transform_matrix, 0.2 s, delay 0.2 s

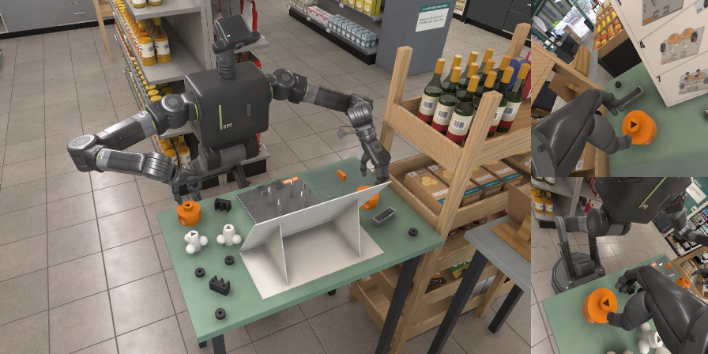R 298 -286 106, 0 0 -100, -50 87 0, 48, tips 15 15 125, 24 78 125, 6 78 125, -10 40 66, -22 39 60. L 515 311 109, 0 -1 -100, -99 -14 0, 47, tips 15 -16 124, 23 -78 125, 6 -78 125, -10 -40 66, -21 -39 60. Base. Camera 1319 -508 992, -70 35 -63, 46 89 -1
right matrix: -0.865 -0.501 0.002 0.298 -0.501 0.865 0.000 -0.286 -0.001 -0.001 -1.000 0.106; gripper: 0.048; thumb: 0.015 0.015 0.125; index: 0.024 0.078 0.125; middle: 0.006 0.078 0.125; ring: -0.010 0.040 0.066; little: -0.022 0.039 0.060
left matrix: 0.135 -0.991 0.001 0.515 -0.991 -0.135 -0.006 0.311 0.006 0.000 -1.000 0.109; gripper: 0.047; thumb: 0.015 -0.016 0.124; index: 0.023 -0.078 0.125; middle: 0.006 -0.078 0.125; ring: -0.010 -0.040 0.066; little: -0.021 -0.039 0.060
base: 0.000 0.000 0.000

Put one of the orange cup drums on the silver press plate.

right matrix: -0.866 -0.501 0.000 0.297 -0.501 0.866 0.000 -0.286 0.000 0.000 -1.000 0.065; gripper: 0.030; thumb: 0.016 0.031 0.122; index: 0.023 0.070 0.125; middle: 0.006 0.070 0.124; ring: -0.010 0.040 0.064; little: -0.021 0.039 0.057
left matrix: 0.135 -0.991 0.000 0.515 -0.991 -0.135 -0.006 0.311 0.006 0.000 -1.000 0.109; gripper: 0.048; index: 0.023 -0.079 0.125; ring: -0.010 -0.040 0.065; little: -0.021 -0.039 0.059
